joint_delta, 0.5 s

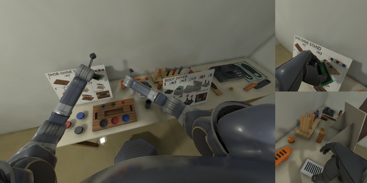R joints 8 41 -58 64 -4 -105 136, 550 -167 99, 28 -2 -96, -8 -100 0, 78, tips 15 1 124, 24 93 126, 6 93 125, -10 40 66, -22 39 59. L joints 31 49 -61 89 6 -85 98, 630 182 257, 41 -28 -87, -57 -82 0, 12, tips 16 -28 125, 15 -68 126, 7 -44 68, -10 -42 61, -22 -40 55. Torso joints 634. Base. Camera 104 -16 743, 54 -13 -83, -23 -97 0

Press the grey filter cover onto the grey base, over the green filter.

R477491511474507499522499t500500500i500500500m500499500r500500500l500500500 L500500500500500500500488t500496499i500506499m500500500r500500500l500500500 B500500500
